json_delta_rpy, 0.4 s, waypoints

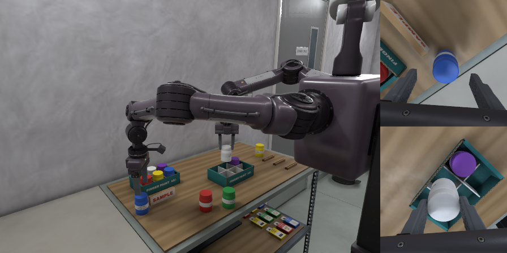R 528 28 162, 0 0 -100, -66 -75 0, 47. L 497 488 120, 0 -1 -100, -77 64 -1, 80. Base. Camera -253 769 553, 80 -54 -26, -57 -82 -2

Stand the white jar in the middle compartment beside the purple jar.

{"right": {"position": {"x": 0.1, "y": 0.1, "z": 0.3}, "grip": 0.37}, "left": {"position": {"x": -0.7, "y": 9.0, "z": -0.4}, "rotation": {"roll": 0.6, "pitch": -0.1, "yaw": -2.1}}}
